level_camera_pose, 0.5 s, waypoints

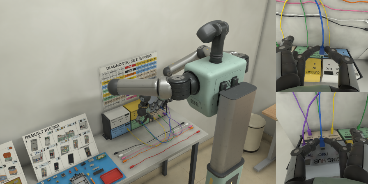R 156 1158 1752, -13 99 6, -80 -7 -59, 9, tips 0 -15 144, 23 78 145, 0 12 145, -23 78 145. L -1 1134 1528, -10 98 15, -82 0 -57, 9, tips 0 15 144, 23 -79 145, 0 -12 146, -23 -78 145. Base. Camera 1299, -1 50 86, 100 3 0
R539790688487599506420493441009t500500500i500500500m500500500r500500500 L500784632490598515418500443009t500500500i500500500m500500500r500500500 B500500500

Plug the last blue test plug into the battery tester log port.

R537790690487599506420493441000t500527485m500460472r500501499 L500784632490598515418500443000t500478489m500536477
